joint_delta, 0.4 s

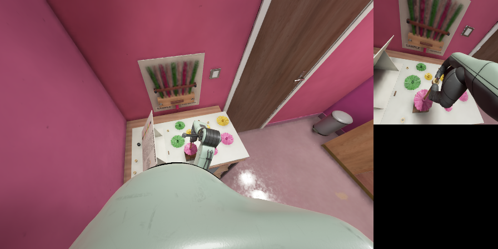R joints 36 -2 138 21 -100 2, 461 -140 336, 10 26 -96, 93 -38 0, 6, tips 22 37 129, 24 71 130, 8 53 80, -13 50 71. Torso joints 828. Base. Head -14 55. Camera 100 -17 998, 56 -14 -82, -24 -97 0

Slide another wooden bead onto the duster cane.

R557447409597612455494t500505498i501495498m500501499r500500500 B500500500 E500500
